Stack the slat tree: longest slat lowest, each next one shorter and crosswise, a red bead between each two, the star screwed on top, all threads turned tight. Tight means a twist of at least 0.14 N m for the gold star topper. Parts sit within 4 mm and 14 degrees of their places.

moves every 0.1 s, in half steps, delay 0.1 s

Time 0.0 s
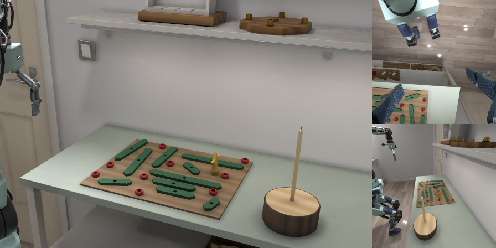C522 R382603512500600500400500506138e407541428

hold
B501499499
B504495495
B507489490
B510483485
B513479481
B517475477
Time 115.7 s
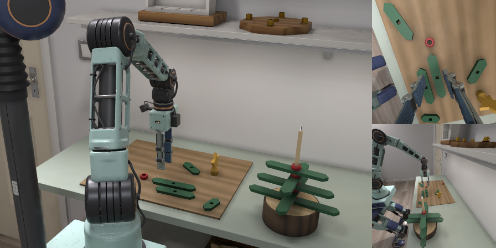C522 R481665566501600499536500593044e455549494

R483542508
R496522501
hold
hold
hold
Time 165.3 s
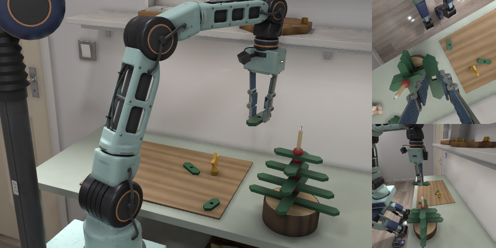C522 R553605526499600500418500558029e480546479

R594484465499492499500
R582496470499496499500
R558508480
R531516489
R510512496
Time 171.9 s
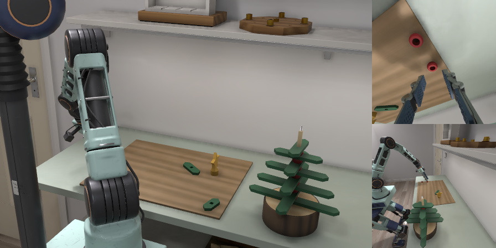C522 R431672595530588538421500561044e437557504

hold
R501512501
R501526504
R501534504
R500532503
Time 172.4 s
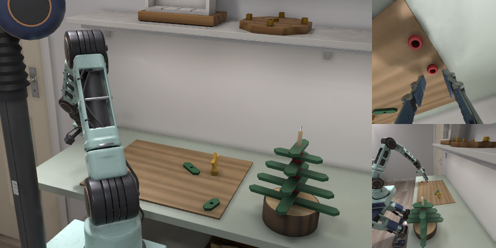C522 R431676595529588538421500561044e436559506

R500520500
R500510500
R500504500
hold
hold
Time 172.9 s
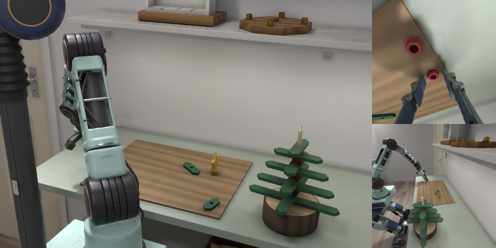C522 R431679595529588538421500561044e435560507

R500500500500500500474
hold
hold
hold
hold
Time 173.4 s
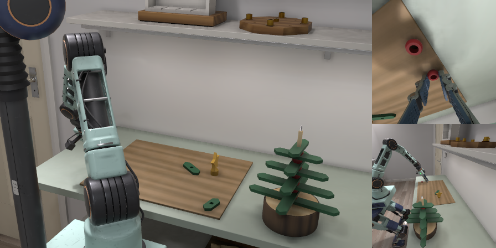C522 R431679595529588538421500561025e435560507

hold
hold
R500500500500500500490
hold
hold
hold
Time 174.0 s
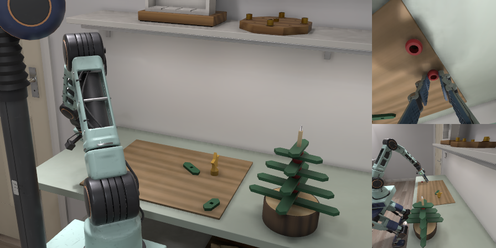C522 R431679595529588538421500561025e435560507

hold
R503484500
R508466500
R524442496
R543426495
R564422494
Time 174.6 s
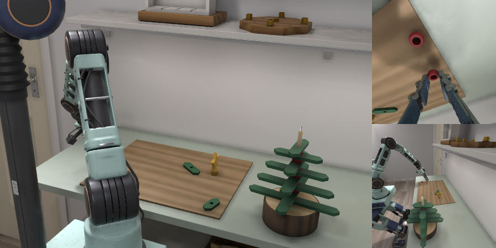C522 R434670595529587539421500561025e440555501

R579428493
R588436490
R592442486
R596446484
R598450483
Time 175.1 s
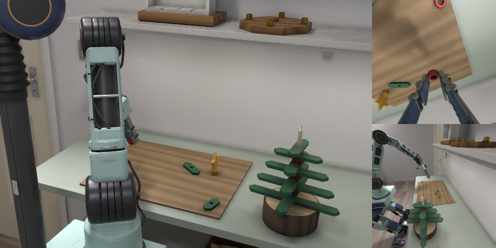C522 R457652592529588539421500561025e452546488

R596454482
R598456477
R601458475
R599458473
R598458472
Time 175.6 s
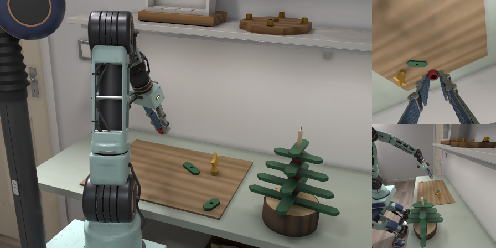C522 R481640586529588538421500561025e458543479

R598458469
R597460467
R597462465
R595462460
R595460458
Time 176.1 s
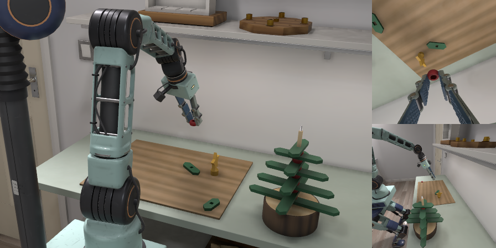C522 R511628576529588538421500561025e462541469

R593460455
R591464453
R593462449
R587462446501500499500
R586462442
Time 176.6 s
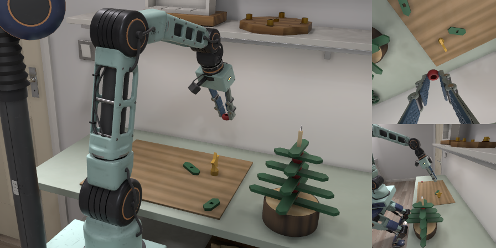C522 R536618562529588538421500561025e465541465

R584462438
R582466435
R579466432
R575466428
R572466425
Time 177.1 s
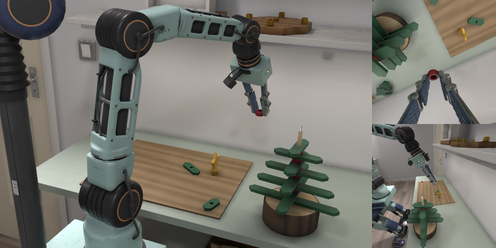C522 R556609546529587539421499561025e467541464

R568470418499500499500
R562476415
R554484415
R541494424
R525506448
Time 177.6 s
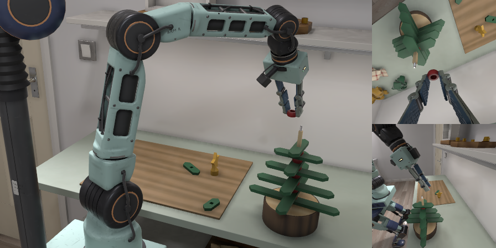C522 R573601524529587539420500561025e471541464

R512514472
R504512490
hold
R499500499
hold
